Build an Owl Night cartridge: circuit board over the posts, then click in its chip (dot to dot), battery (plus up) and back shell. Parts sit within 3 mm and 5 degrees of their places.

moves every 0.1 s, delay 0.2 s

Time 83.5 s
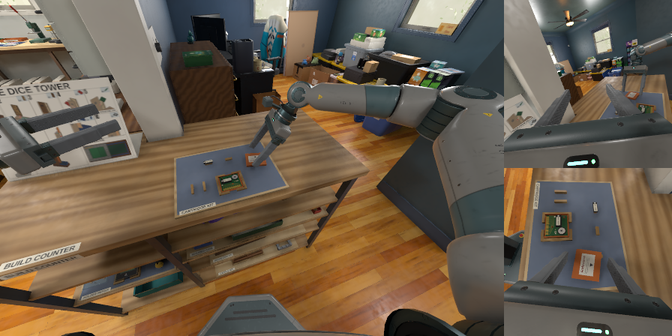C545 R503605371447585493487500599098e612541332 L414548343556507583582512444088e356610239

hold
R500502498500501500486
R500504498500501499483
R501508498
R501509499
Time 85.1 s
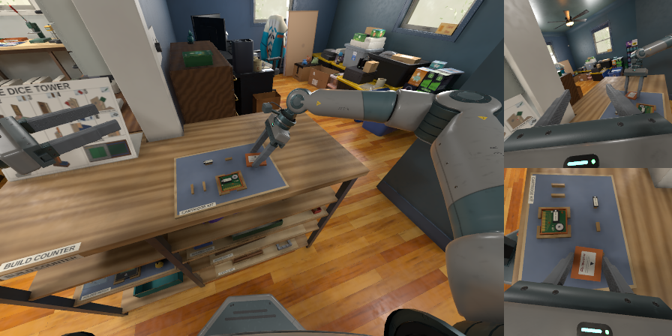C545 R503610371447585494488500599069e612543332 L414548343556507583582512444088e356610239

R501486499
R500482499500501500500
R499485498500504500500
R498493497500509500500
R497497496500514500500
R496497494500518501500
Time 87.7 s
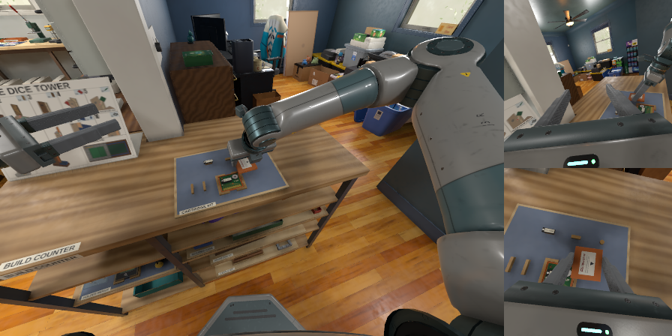C545 R495603361483585550594500533069e587522338 L414548343556507583582512444088e356610239

R496499490500525500500e460499505
R497499490501525500500e461500504
R497499490501525500500e462501503
R497500490500525500500e463502502
R496500490500525500500e464502501
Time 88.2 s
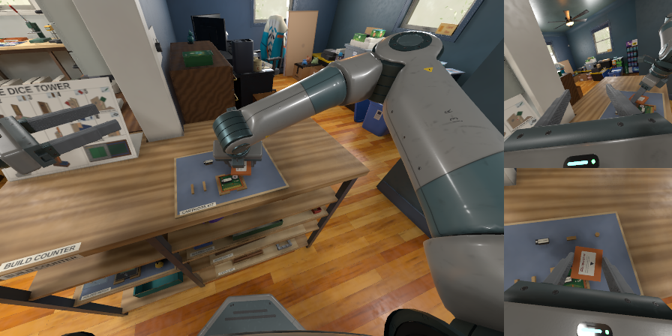C545 R493603357502585553600500497069e571521340 L414548343556507583582512444088e356610239

R496500490500525500500e465502500
R496499490500525500500
R496499490500525500500
R496499489500525500500e468501497
R496500489501525500500e469492494
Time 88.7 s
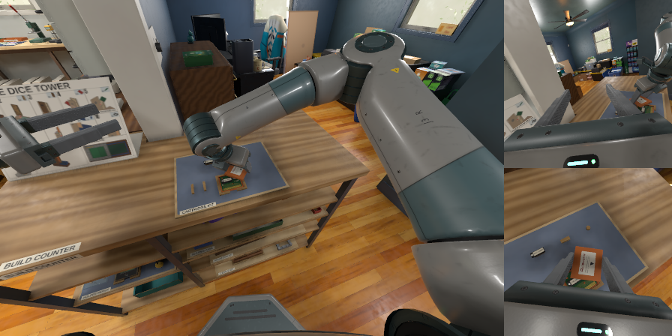C545 R491603353520585549592500462069e557521340 L414548343556507583582512444088e356610239

R496499489501525500500e469488492
R496499489500524500500e470487491
R496500489500524500500e472486490
R496500489500525500500e475492492
R496500489500525501500e476496493
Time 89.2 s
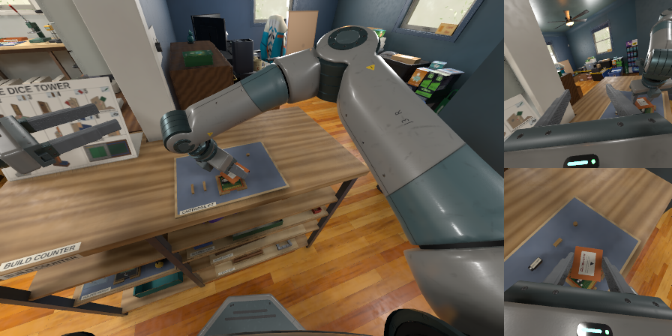C545 R489603349537585539573500431069e544519338 L414548343556507583582512444088e356610239

R496500489500524501500e478494492
R496500490500522500500e478492491
R497500491500518500500
R498499493500514500500
R499501495500509501500
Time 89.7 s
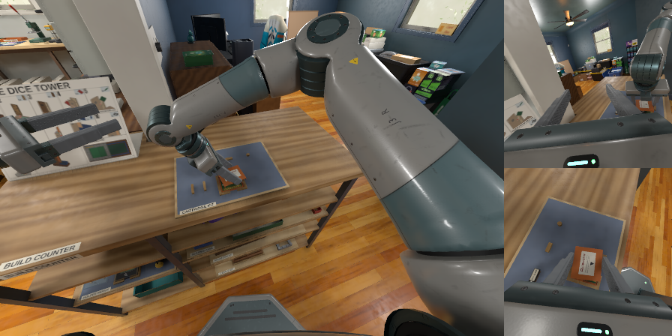C545 R487604345548585524545500411069e534515334 L414548343556507583582512444088e356609239

R500504497
R501505498
hold
R501501499
hold
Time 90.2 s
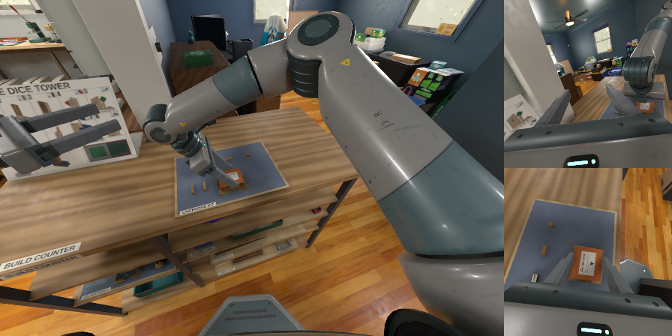C545 R486605343550585517532500405069e532515333 L414548343556507583582512444088e356609239

hold
R501502500
R502504500501501499500
R502505500
R501504499
R501503499500500500500
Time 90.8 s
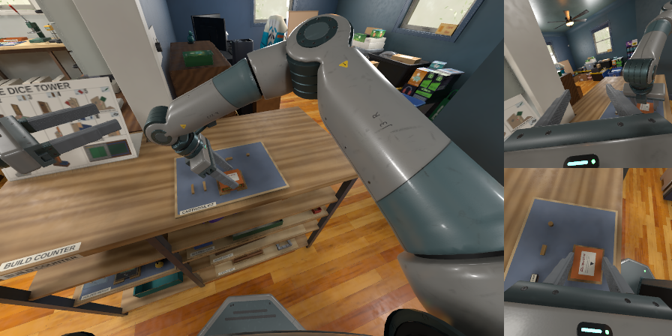C545 R486606344550585517532500405069e531516333 L414548343556507583582512444088e356610239

R501502499
R501503499
R501505499
R501507499
R501508499
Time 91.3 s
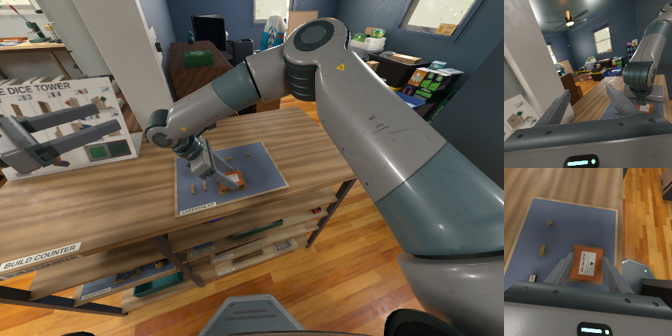C545 R486608344551585517532500405069e531517334 L414548343556507583582512444088e356610239

R501510499
R501511499
hold
R501511499
hold
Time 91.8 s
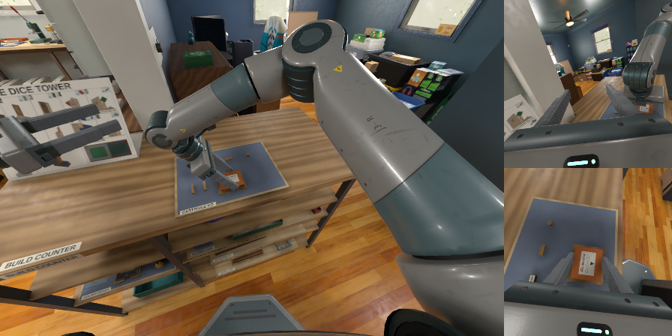C545 R486608344551584517532500405069e530518334 L414548343556507583582512444088e356610240

hold
R501505499
R501501499
R501500499
R501499499500500501510
R501499499500500501508
hold
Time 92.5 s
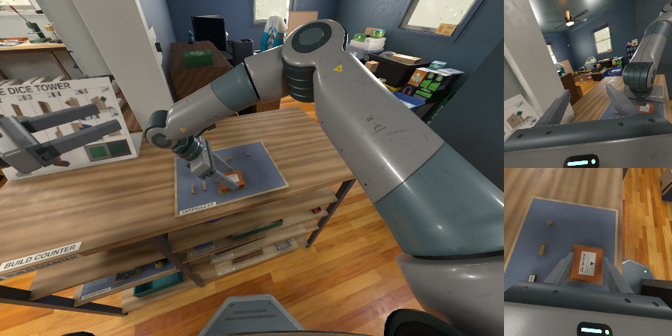C545 R486608344551584517532500405069e530517334 L414548343556507583582511444088e356610240

hold
R501498498
R501493499
R501486499500500500507
R501477499
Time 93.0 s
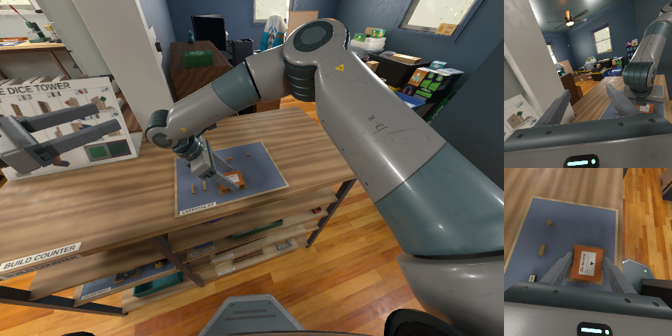C545 R487608344551584517532500405077e531517333 L414548343556507583582512444088e356609239

R501469499500500500511e501478492
R501459499e499464485
R501452499e498455479
R501453499e499459480
R501459498e498466482
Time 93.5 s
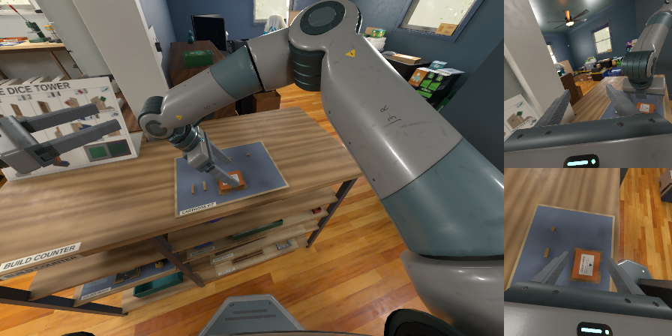C545 R487598344551584517532500405095e532510331 L414548343556507583582512444088e356609239

R501470499e497475485
R501480499e496481487
R501489499
hold
hold
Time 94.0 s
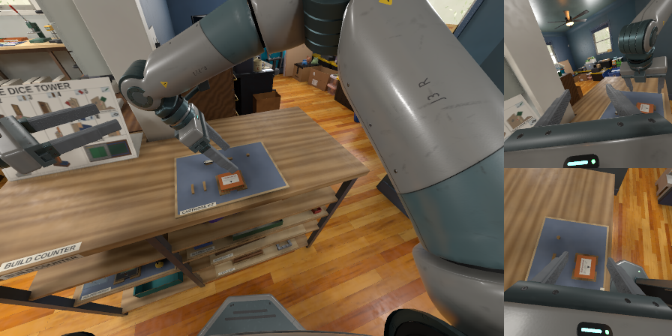C545 R486583344551585517532500405095e531495324 L414548343556507583582512444088e356610239

hold
hold
hold
hold
hold
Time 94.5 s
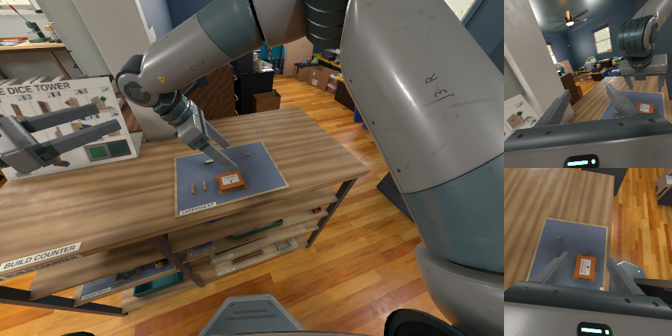C545 R486582344551584517532500405095e531493322 L414548343556507583582512444088e356609239

hold
hold
hold
hold
hold
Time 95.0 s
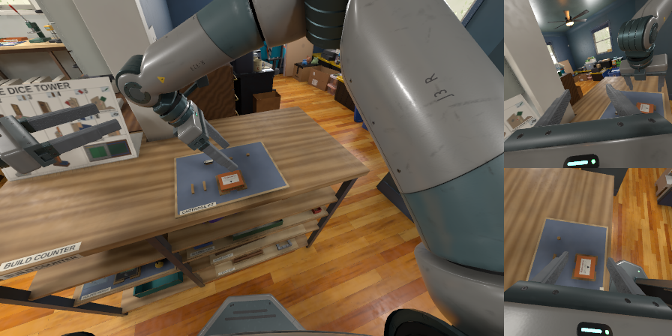C545 R486582344551584517532500405095e531494322 L414548343556507583582512444088e356609239

done
